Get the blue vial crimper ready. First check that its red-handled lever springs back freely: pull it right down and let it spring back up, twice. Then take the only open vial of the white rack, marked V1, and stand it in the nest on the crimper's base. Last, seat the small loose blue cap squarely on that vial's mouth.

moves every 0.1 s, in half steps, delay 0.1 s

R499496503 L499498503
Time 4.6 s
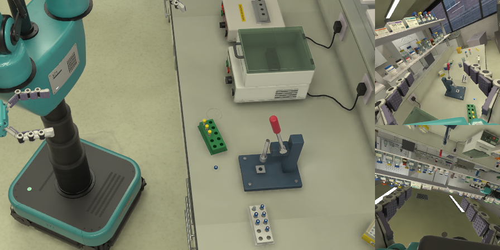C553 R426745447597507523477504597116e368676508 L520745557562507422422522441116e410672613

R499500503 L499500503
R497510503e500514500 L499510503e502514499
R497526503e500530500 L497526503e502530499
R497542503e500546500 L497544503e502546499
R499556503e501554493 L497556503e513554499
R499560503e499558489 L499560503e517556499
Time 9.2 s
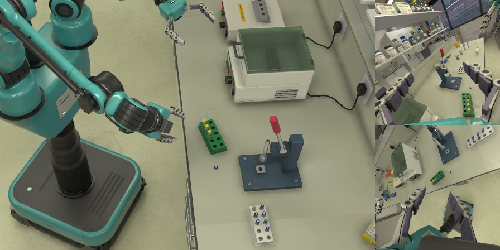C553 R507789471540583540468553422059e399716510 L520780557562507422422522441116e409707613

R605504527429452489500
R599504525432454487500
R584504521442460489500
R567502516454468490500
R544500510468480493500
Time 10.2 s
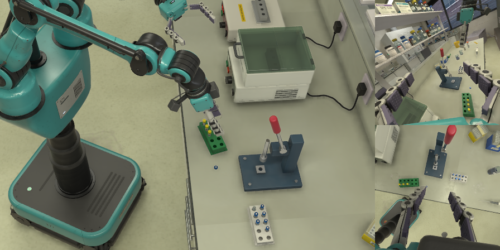C553 R532791477539592503508500400059e409719516 L520780557562507422422522441116e409707613

hold
R496494500
hold
hold
R496496500500498500500
hold
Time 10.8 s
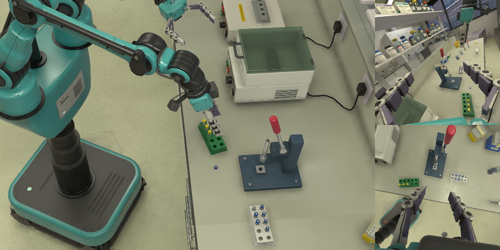C553 R532790477539592503508500400059e409718516 L520780557562507422422522441116e409707613

hold
R501498502
R514500502
R532502503501500497500
R558508506500500496500
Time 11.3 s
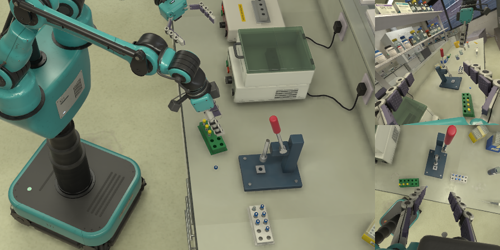C553 R534791477539592503509500400059e411719515 L520780557562507422422522441116e409707613

R580512507501500493500
R601514509500502491500
R610516509502502490500
R614518509501500488500
R612518510501500488500
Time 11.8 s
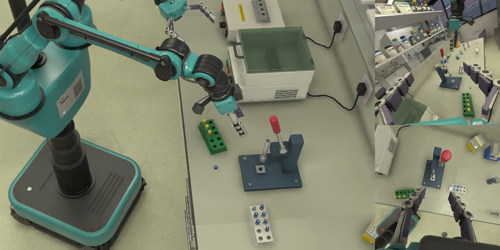C553 R554794478544590504509500400059e425731512 L521780557562507422422522441116e409707613

R604516510499500489500
R592512508500500491500
R571508507501500493500
R550506503501500493500
R525502502
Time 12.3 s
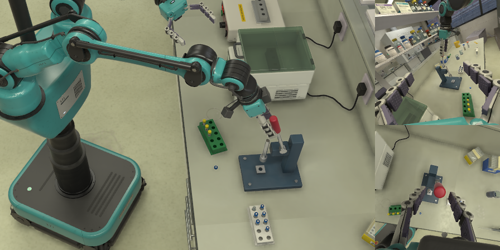C553 R573798480548587505509501400060e440748509 L521780557562507422422522441116e409707613

R510498502
hold
hold
hold
R497498499
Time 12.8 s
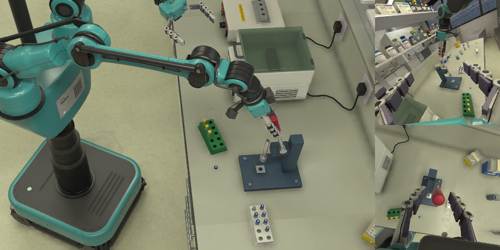C553 R575798480550587505509500400059e441750509 L520780557562507422422522441116e409707613

R496498500500500500460
R496496500500500500460
R496496500500500500460
hold
hold
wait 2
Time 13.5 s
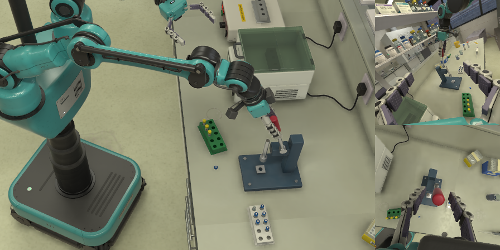C553 R575798480550587505509500400054e441750509 L521780557562507422422522441116e409707613

R497496499500500500460
R498496501500500500468
hold
R491498500500500496500
R479504498500500491500
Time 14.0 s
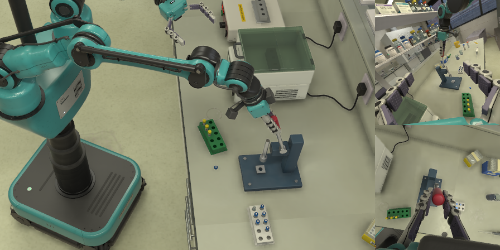C553 R575798480550587505509500400023e441749509 L520780557562507422422522441116e409707613

R461514496502500479500
R438528494502500471500
R421544492503500463500
R417560492503500463500
R420572493504500461500
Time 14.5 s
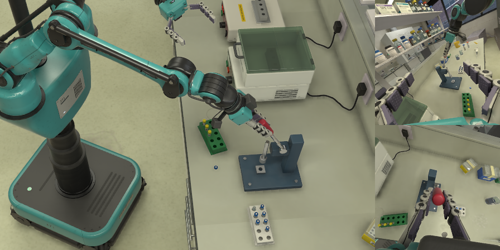C553 R565804479570571506509500400023e425730511 L520780557562507422422522441116e409707613

R425582495504500461500
R436590494504500461500
R446598496504500461500
R457598498504500465500
R469592499502500471500
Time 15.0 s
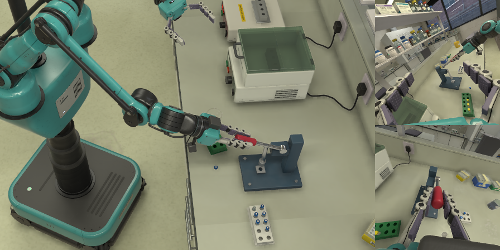C553 R553820478590542508508500400023e424731506 L520780557562507422422522441116e410707613

R479578498502500479500
R487560500500500487500
R491548500499500494500
R494540501499498498500
R494534501
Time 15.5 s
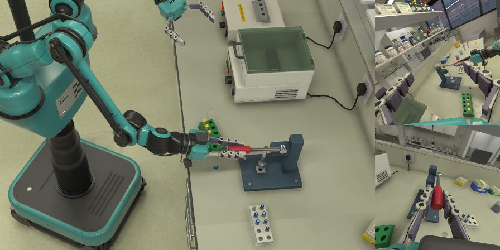C553 R551829478596526508508501400023e431740502 L520780557562507422422522441116e410707613

R496526500498498505500
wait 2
R496516500
hold
R496516500498498510527
R496512500
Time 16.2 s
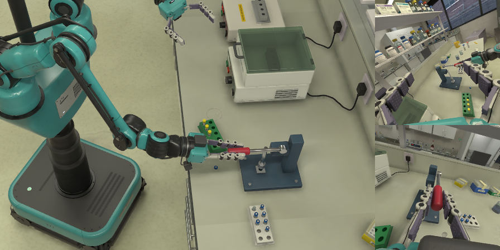C553 R551831478597524508508501400023e433744501 L520780557562507422422522441116e410707613

R497504499
R496488502
R495482504498500505500
R499472503497500512500
R504458500497500523500
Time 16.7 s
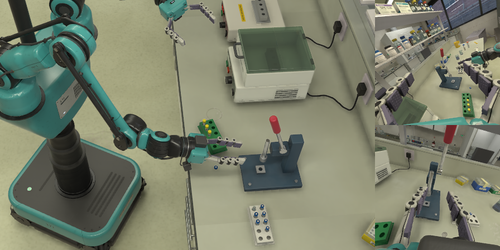C553 R551832478596528508509500400050e431741502 L520780557562507422422522441116e409707613

R509440500497500532500
R512428501497500537500
R519420502496500539500
R528418503497502541500
R539420504497502541500
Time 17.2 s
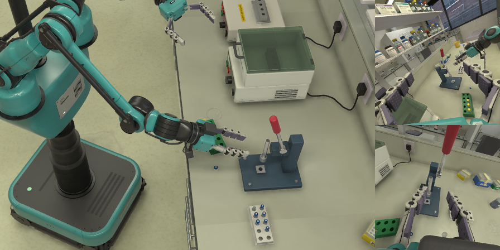C553 R554819478586551508509500400050e422729509 L520780557562507422422522441116e409707613

R548422504495502542500
R557428504495500542500
R562432506495500542500
R566442505497500541500
R564452506497500537500
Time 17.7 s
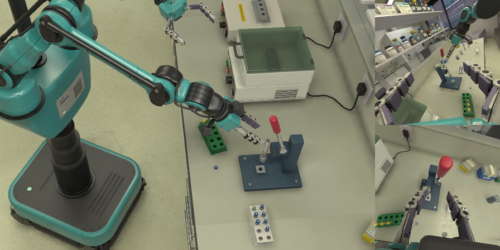C553 R564805479567574506509500400050e425731511 L520780557562507422422522441116e409707613

R554464503498500529500
R540476506498500521500
hold
R505492502499500503500
hold
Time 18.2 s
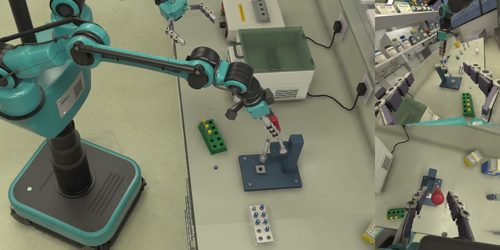C553 R575798480549587505509501400050e441750509 L521780557562507422422522441116e409707613

hold
hold
hold
R498498501500500500460
R498498501500500500460
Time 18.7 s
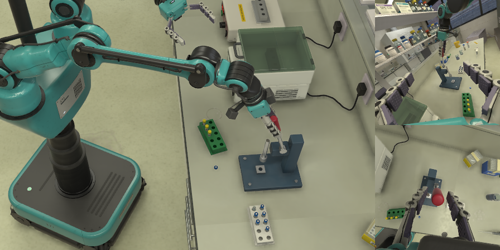C553 R575798480550587505509500400050e441750509 L521780557562507422422522441116e409707613

R498496501500500500460
R497496499500500500460
R496496500500500500475
hold
R490498498500500496500
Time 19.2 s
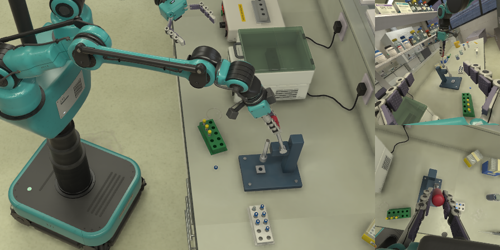C553 R575798480549587505509501400023e441751509 L521780557562507422422522441116e409707613

R479504497499500489500
R461514496502500479500
R438528494501500469500
R421544492503500463500
R415560493503500463500
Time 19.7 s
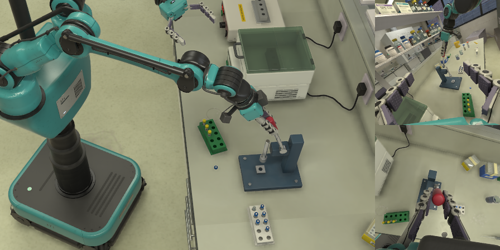C553 R572800480560580506509500400023e432738511 L521780557562507422422522441116e409707613

R418572494502500462500
R424582493504500461500
R434590495504500461500
R446598496504500461500
R457598498504500465500
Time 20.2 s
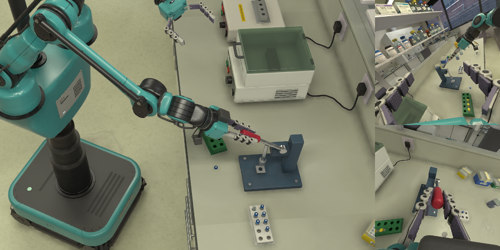C553 R557812478584554507509500400023e421728510 L520780557562507422422522441116e410707613

R469592499502500471500
R478578499502500479500
R485562500500500487500
R489548501499498494500
R491540500499498498500
